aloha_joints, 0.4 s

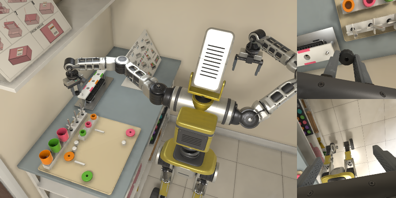R joints 144 40 -112 102 -48 98 -123, 366 -171 415, 0 0 -100, 0 -100 0, 110. L joints 94 58 84 61 -91 -93 126, 68 746 201, 0 0 -100, -91 42 0, 30. Torso joints 429. Base. Camera -845 -34 1250, 68 23 -70, 34 -94 2
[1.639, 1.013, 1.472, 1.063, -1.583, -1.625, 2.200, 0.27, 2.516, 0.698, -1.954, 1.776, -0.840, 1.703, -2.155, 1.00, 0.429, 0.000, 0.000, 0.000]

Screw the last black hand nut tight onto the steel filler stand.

[1.601, 0.998, 1.514, 0.850, -1.564, -1.609, 2.226, 0.18, 2.516, 0.698, -1.953, 1.777, -0.839, 1.703, -2.155, 1.00, 0.429, 0.000, 0.000, 0.000]
